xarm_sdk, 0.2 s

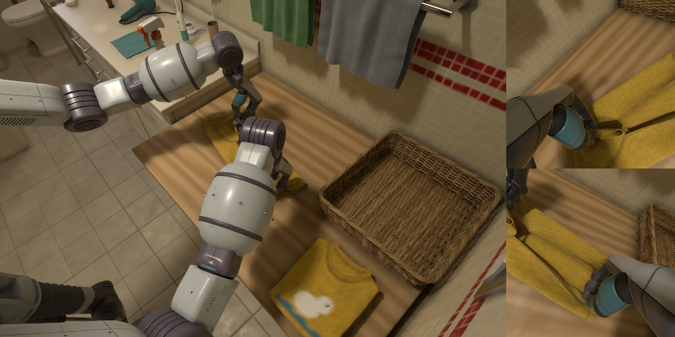R 658 -66 37, -46 4 -89, 88 -8 -46, 0, tips 21 57 150, 35 63 153, 6 65 153. L 757 215 55, -48 4 -88, -87 9 48, 0, tips 20 -53 151, 29 -69 154, 6 -66 153. Base. Camera 404 -467 771, 30 53 -79, 82 -57 -7
right.set_servo_cartesian([658.4, -66.4, 37.4, -152.6, 0.0, 84.7])
right.set_gripper_position(0)
right.move_thumb(21.3, 57.4, 150.3)
right.move_index(34.8, 63.4, 152.9)
right.move_middle(6.1, 65.5, 153.0)
left.set_servo_cartesian([757.4, 214.6, 54.6, 151.4, -0.5, -95.6])
left.set_gripper_position(0)
left.move_thumb(19.8, -53.2, 151.2)
left.move_index(28.8, -68.8, 154.1)
left.move_middle(5.7, -65.5, 152.8)
base.move(0.0, 0.0, 0.0)

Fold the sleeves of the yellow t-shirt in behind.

right.set_servo_cartesian([663.7, -66.8, 35.6, -150.8, 0.1, 84.7])
right.move_thumb(25.3, 80.5, 139.1)
right.move_index(29.2, 47.2, 145.0)
right.move_middle(6.6, 58.4, 148.9)
left.set_servo_cartesian([766.8, 212.7, 44.8, 150.3, -0.4, -95.6])
left.move_thumb(25.2, -79.9, 139.0)
left.move_index(28.8, -47.9, 145.1)
left.move_middle(6.6, -59.3, 149.5)
base.move(-0.1, 0.1, 0.0)
